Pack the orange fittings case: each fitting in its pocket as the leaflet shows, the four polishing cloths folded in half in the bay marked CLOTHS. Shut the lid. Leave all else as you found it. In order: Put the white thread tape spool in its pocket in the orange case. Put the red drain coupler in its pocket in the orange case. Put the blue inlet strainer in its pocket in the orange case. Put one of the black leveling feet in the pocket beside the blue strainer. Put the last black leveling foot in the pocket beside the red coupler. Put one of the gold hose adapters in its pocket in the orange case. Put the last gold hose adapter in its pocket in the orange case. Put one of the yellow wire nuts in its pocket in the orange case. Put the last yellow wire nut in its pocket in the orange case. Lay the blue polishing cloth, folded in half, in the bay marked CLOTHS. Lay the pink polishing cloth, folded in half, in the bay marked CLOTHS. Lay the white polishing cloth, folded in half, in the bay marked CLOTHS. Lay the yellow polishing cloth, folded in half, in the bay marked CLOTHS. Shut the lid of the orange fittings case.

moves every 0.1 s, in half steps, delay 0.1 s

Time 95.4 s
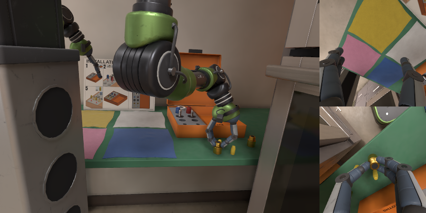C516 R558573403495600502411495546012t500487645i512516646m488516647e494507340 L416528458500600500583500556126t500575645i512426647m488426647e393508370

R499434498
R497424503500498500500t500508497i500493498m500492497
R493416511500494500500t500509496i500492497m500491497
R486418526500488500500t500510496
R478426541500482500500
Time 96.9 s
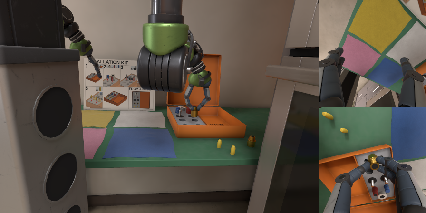C516 R538551440495600499400495498011t500487645i512516646m488515646e503508357 L416528458500600500583500556126t500575645i512426647m488426647e393508370

R461506564501478502500
R468516553501482502500
R475530545500486500500
R480540534502490499500
R487534524502494499500
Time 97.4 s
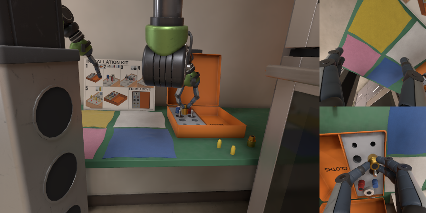C516 R531556452495600499401495484011t500487645i512516646m488515646e503507365 L416528458500600500583500556126t500575645i512426647m488426647e393508369

hold
hold
R499500498
hold
hold
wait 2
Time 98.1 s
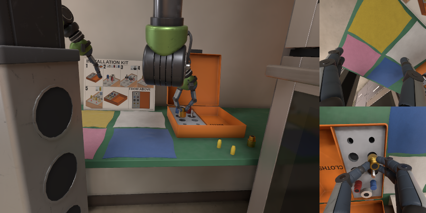C516 R530558454495600499402495483011t500487645i512516646m488515646e503507366 L416528458500600500583500556126t500575645i512426647m488426647e393508369

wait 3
R501498497501500502500
R501502497501500504500
R504506499503500508500
R504510499503500508500
R504510499503500508500
R503510497
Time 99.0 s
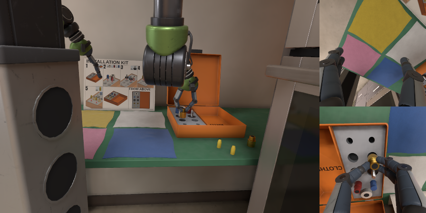C516 R531560454491600500402492483011t500487645i512516646m488515646e504507365 L416528458500600500583500556126t500575645i512426647m488426647e393508369

R501510497t500509497i500491497
R499508498
R499506498
R499506498
R499506498
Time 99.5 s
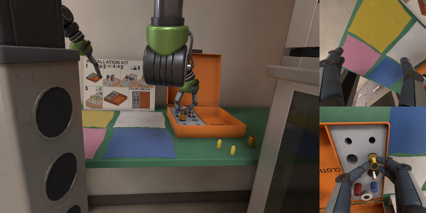C516 R531562454490599501402490483011t500487645i512515646m488515646e504507365 L416528458500600500583500556126t500575645i512426647m488426647e393508369

R499508498
R499508498
R499508498
R499508498
R499508498
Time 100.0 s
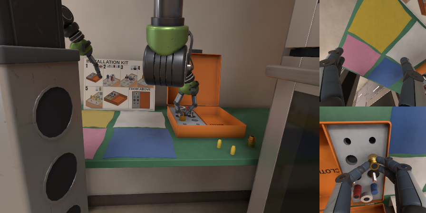C516 R531564454490600501402490483011t500487645i512515646m488515646e504507365 L416528458500600500583500556126t500575645i512426647m488426647e393508369

R499508498
R499506498
R499506498
R499506498
R501508497
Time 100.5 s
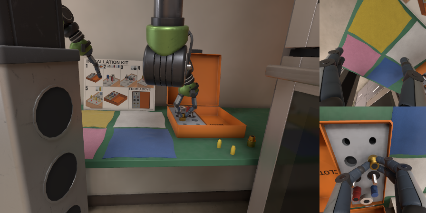C516 R531566454490600501402490483011t500487645i512515646m488515646e504507365 L416528458500600500583500556126t500575645i512426647m488426647e393508369

hold
hold
R499498498
hold
hold
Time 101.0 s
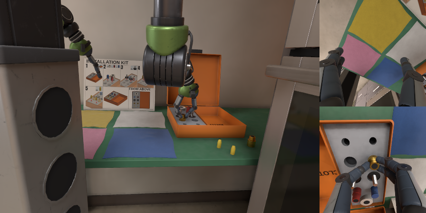C516 R531566454490599501402490483011t500487645i512515646m488515646e504507365 L416528458500600500583500556126t500575645i512426647m488426647e393508369

hold
hold
hold
Rt500506498i500495498m500494498
Rt500501500i500499500m500499500
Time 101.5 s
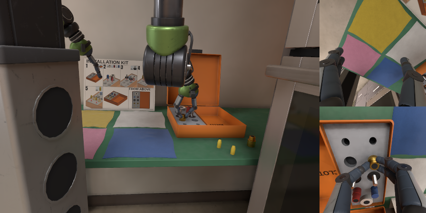C516 R531566454490600501402490483012t500486646i512516646m488515646e504507365 L416527458500600500583500556126t500575645i512426647m488426647e393508369

Rt500499500i500501500m500501500
Rt500498500i500502500m500502500
Rt500497500i500503500m500503500
Rt500493500i500506500m500505500
Rt500492500i500507500m500508500
Ri500504500m500504500
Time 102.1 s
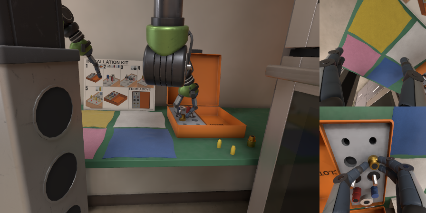C516 R531566454490600501402490483025t500479646i512522646m488521647e504507365 L416528458500600500583500556126t500575645i512426647m488426647e393508369

Ri500501500
hold
R499496498
R499488498
R499480496
R499472496
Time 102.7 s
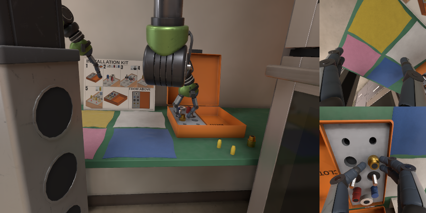C516 R531565454490600501402490483030t500476646i512523646m488523647e504507365 L416528458500600500583500556126t500575645i512426647m488426647e393508369

R499468498
R499468498
R500472500
R499482498
hold
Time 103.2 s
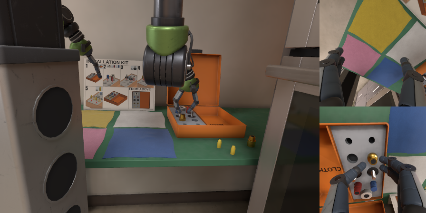C516 R531559454490600501402490483030t500476646i512523646m488523647e504507365 L416527458500600500583500556126t500575645i512426647m488426647e393508369

R501496497
hold
hold
R511488490499502498500t500499500i500501500m500501500
R526478483498504494500t500497500i500503500m500503500
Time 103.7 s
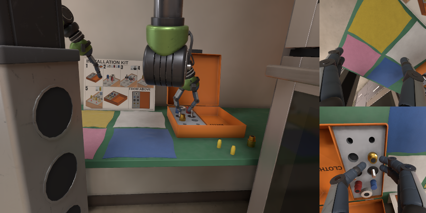C516 R531559453490600501402490483030t500476646i512523646m488523647e504507365 L416527458500600500583500556126t500575645i512426647m488426647e393508369

R541472473497508492500
R550472468497508492500
R561482462497510497500
R570490459497512499500
R580498455499514498500
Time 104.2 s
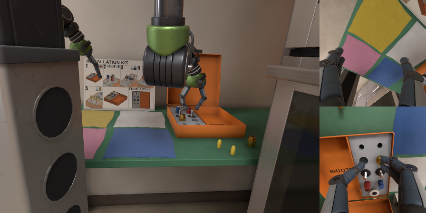C516 R541554448494600499401494489035t500473646i512526647m488526647e505507363 L416527458500600500583500556126t500575645i512426647m488426647e393508369

R587500453499516498500
R592500449499516498500
R598502447500516500500
R600504446500518500500
R603506448499518498500
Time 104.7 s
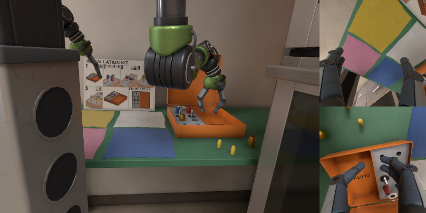C516 R560554438493600500400493500035t500473646i512526647m488526647e507507361 L416527458500600500583500556126t500575645i512426647m488426647e393508369

R601506448499518498500
R598506451499516498500
R592506455501514497500
R585510458499514498500
R576510463499512498500
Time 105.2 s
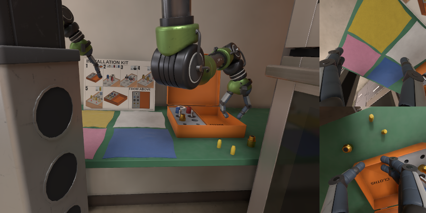C516 R581556428494600501401494512036t500473646i512526647m488526647e513506363 L416527458500600500583500556126t500575645i512426647m488426647e393508369

R567514468500510500500
R557526474500508500500
R548540479500508500500
R538550483500506500500
R531550487
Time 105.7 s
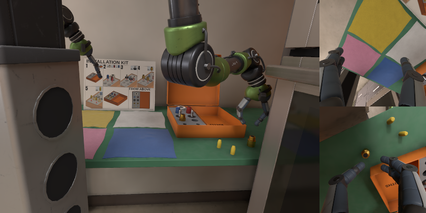C516 R594562422493600501402493519036t500473646i512526647m488526647e518505366 L416527458500600500583500556126t500575645i512426647m488426647e393508369

R520548491502502499500
R509546495
R501544497
R497540499
R497528499
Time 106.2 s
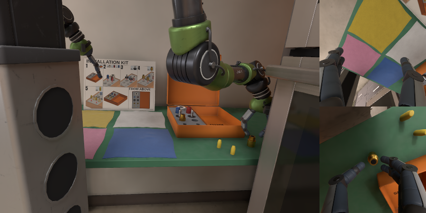C516 R598572421493600501402493521036t500473646i512526647m488526647e520504367 L416527458500600500583500556126t500575645i512426647m488426647e393508369

hold
hold
hold
Rt500505500i500496500m500495500
R497498497500502500500t500506500i500495500m500494500
Rt500506500i500495500
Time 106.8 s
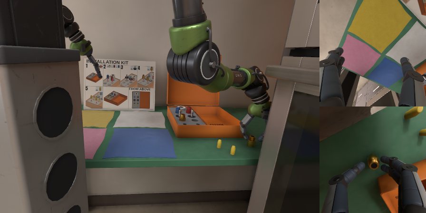C516 R597575421493600501402493521031t500475646i512524647m488524647e520504367 L416527458500600500583500556126t500575645i512426647m488426647e393508369

Rt500506500i500495500m500494500
Rt500506500i500495500m500494500
Rt500506500i500495500m500494500
Rt500506500i500495500m500494500
Rt500501500i500495500m500494500
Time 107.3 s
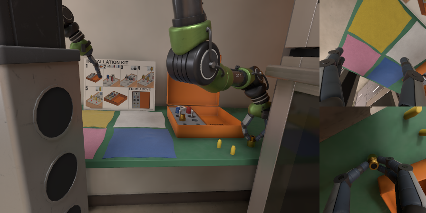C516 R597575421493600501403493521015t500484646i512517647m488516647e520504367 L416527458500600500583500556126t500575645i512426647m488426647e393508369

Ri500498500m500499499
Rt500506498i500498499m500496498
Rt500511496i500495498m500494497
Rt500514494i500493497m500491497
Ri500492497
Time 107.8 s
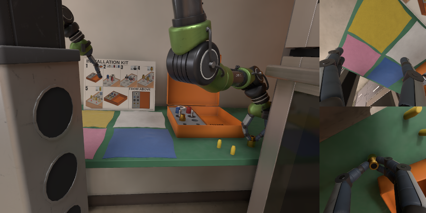C516 R597575421493600501403493521012t500486646i512515647m488515647e520504367 L416527458500600500583500556126t500575645i512426647m488426647e393508369

R499490498t500511495m500490496
R499474498i500491497
R499454498t500510496
R497440499
R496430499
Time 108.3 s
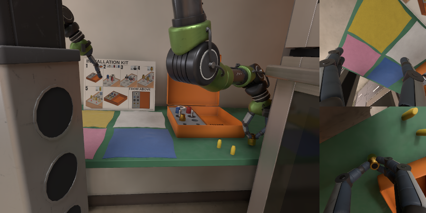C516 R597571421493600502403493521011t500487645i512516647m488514647e520505366 L416527458500600500583500556126t500575645i512426647m488426647e393508369

R492424503
R482420510500496500500
R469420519500494500500
R453434529500492500500
R442458535500492500500
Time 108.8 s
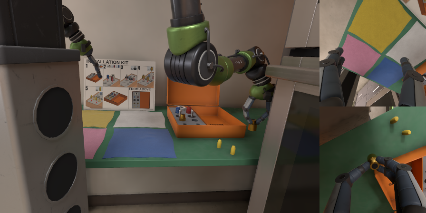C516 R594555423493600502402493519011t500487645i512516647m488514647e518505366 L416527457500600500583500556126t500575645i512426647m488426647e393508369

R432480541498490501500
R423494548498488501500
R415498555500488500500
R410500559500488500500
R406498560501488502500
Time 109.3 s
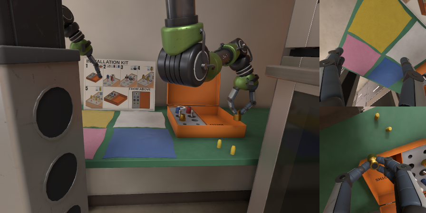C516 R579551433494600500401494512011t500487645i512516647m488514647e513506366 L416527458500600500583500556126t500575645i512426647m488426647e393508370

R405498561501488502500
R406498560501488502500
R410498557500488500500i500490496
R418498552500490500500
R427498546503490501500
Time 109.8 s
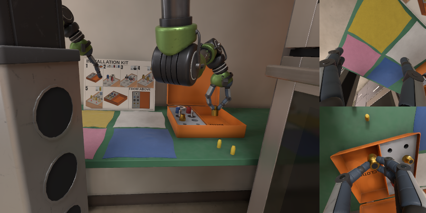C516 R560551446494600499400494503011t500487645i512515647m488514647e510506369 L416527458500600500583500556126t500575645i512426647m488426647e393508369

R437504539503492501500
R447514531501494502500
R456528526500496500500
R465538521500496500500
R474536515
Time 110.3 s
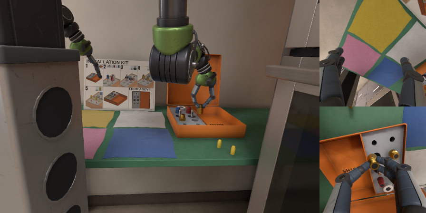C516 R547555454494600499400494498011t500487645i512515647m488514647e508505371 L416527458500600500583500556126t500575645i512426647m488426647e393508369

R486524507
hold
hold
R499498498
hold
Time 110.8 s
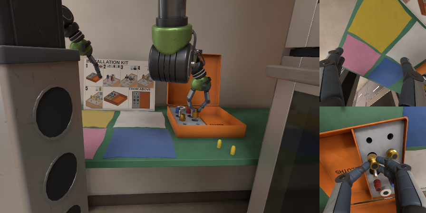C516 R545559455494600499400494497011t500487645i512515647m488514647e507505372 L416527458500600500583500556126t500575645i512426647m488426647e393508369

hold
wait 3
Rt500509497
hold
R501500497501500504500
R502504499505500507500
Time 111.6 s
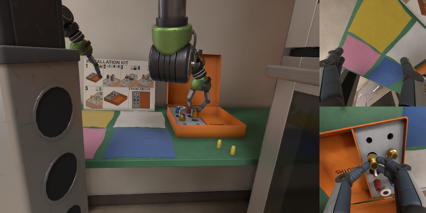C516 R545559455493600500400493497011t500486645i512515646m488514647e508505372 L416527458500600500583500556126t500575645i512426647m488426647e393508369

R504508499505500509500
R503510497505500509500
R501510497
R501508497
R499508498
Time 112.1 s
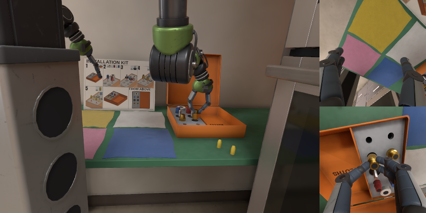C516 R546561455488599502401488497011t500486645i512515646m488514647e508505371 L416527458500600500583500556126t500575645i512426647m488426647e393508369

R499506498
R499506498
R499506498
R499506498
R499508498
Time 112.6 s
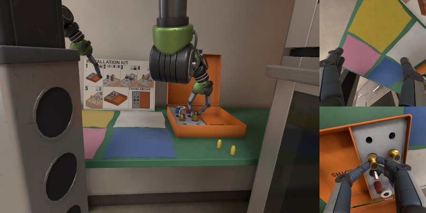C516 R546563455488599502401488497011t500486645i512515646m488514647e508505371 L416527458500600500583500556126t500575645i512426647m488426647e393508369

R499508498
R499508498
R499506498
R499506498
R499508498
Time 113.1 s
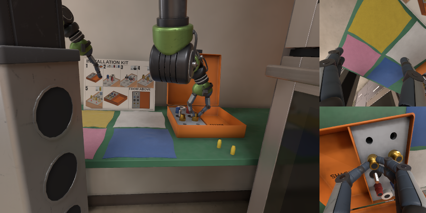C516 R546565455488599502401488497011t500486645i512515646m488514647e508505371 L416527458500600500583500556126t500575645i512426647m488426647e393508369

R499508498
R499508498
R499506498
hold
R499502498
